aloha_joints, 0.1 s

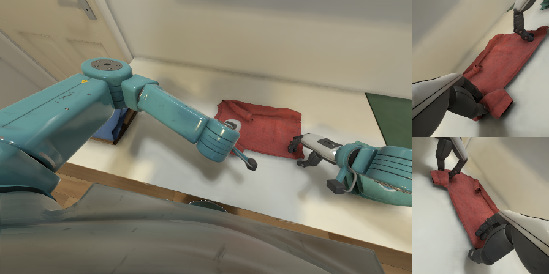R joints 108 81 -123 142 36 -47 55, 398 -250 17, 0 0 -100, 90 44 0, 31, tips 15 23 124, 21 69 126, 4 70 125. L joints 87 13 -99 125 33 -96 100, 403 -20 16, 1 0 -100, -98 21 -1, 0, tips 15 -38 125, 21 -52 126, 7 -51 125. Torso joints 199. Base. Head 12 62. Camera 178 13 452, 46 10 -88, 21 -98 0
[1.513, 0.232, -1.733, 2.181, 0.569, -1.674, 1.742, 0.00, 0.015, -0.038, 0.125, 0.021, -0.052, 0.126, 0.007, -0.051, 0.125, 1.883, 1.409, -2.144, 2.483, 0.631, -0.819, 0.967, 0.33, 0.015, 0.023, 0.124, 0.021, 0.069, 0.126, 0.004, 0.070, 0.125, 0.199, 0.000, 0.000, 0.000, 0.210, 1.082]

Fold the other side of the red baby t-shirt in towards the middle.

[1.511, 0.232, -1.736, 2.180, 0.569, -1.673, 1.741, 0.00, 0.020, -0.075, 0.107, 0.019, -0.030, 0.114, 0.005, -0.038, 0.119, 1.880, 1.396, -2.141, 2.474, 0.631, -0.817, 0.974, 0.24, 0.015, 0.026, 0.124, 0.021, 0.063, 0.126, 0.004, 0.065, 0.125, 0.199, 0.000, 0.000, 0.000, 0.210, 1.082]
